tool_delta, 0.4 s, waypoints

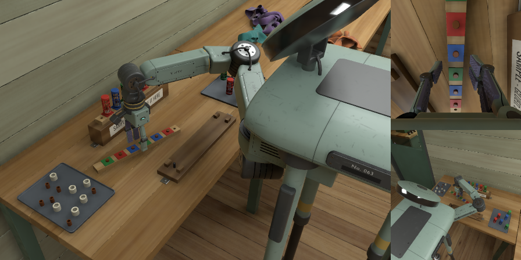R -180 844 970, 0 100 0, -64 0 77, 54. Base. Camera 882, 1 63 77, 100 -1 0

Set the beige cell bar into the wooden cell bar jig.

R500500516500499500467 B500500500
